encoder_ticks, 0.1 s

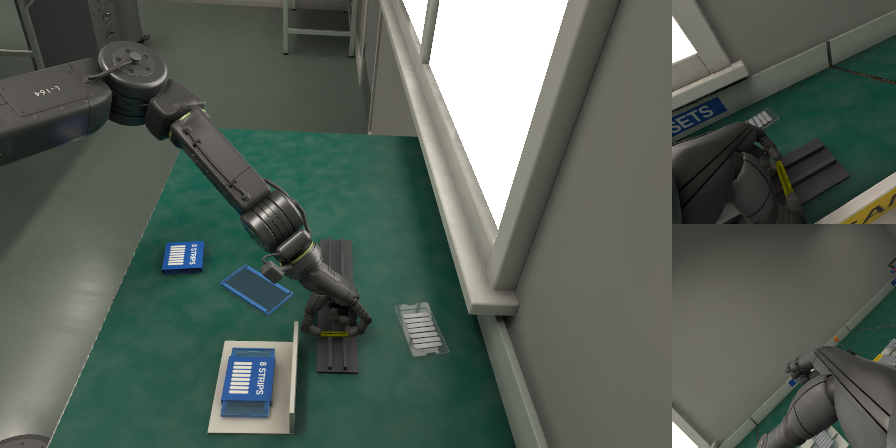R joints 46 42 -32 120 82 -37 74, 486 -30 322, -15 98 -10, 98 16 8, 81, tips 13 -10 103, 18 89 104, 3 90 105, -11 90 102, -24 88 86. L joints 84 114 -112 98 63 -24 66, 330 637 12, 28 -19 -94, -58 -82 0, 25, tips 13 -13 91, 13 -65 91, 5 -36 60, -8 -34 54, -18 -33 48. Torso joints 650. Base. Camera 740 303 630, -63 49 -61, 58 81 5
2566,2531,1688,3419,2983,1624,2890,81,13,-10,103,18,89,104,3,90,105,-11,90,102,-24,88,86,3006,3340,774,3168,2764,1773,2798,25,13,-13,91,13,-65,91,5,-36,60,-8,-34,54,-18,-33,48,650,0,0,2048

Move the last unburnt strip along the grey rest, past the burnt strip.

2566,2532,1688,3419,2983,1624,2890,81,13,-10,103,18,89,104,3,90,105,-11,90,102,-24,88,86,2999,3348,791,3173,2781,1766,2780,22,13,-15,90,13,-63,90,5,-36,58,-8,-34,52,-18,-33,47,650,0,0,2048
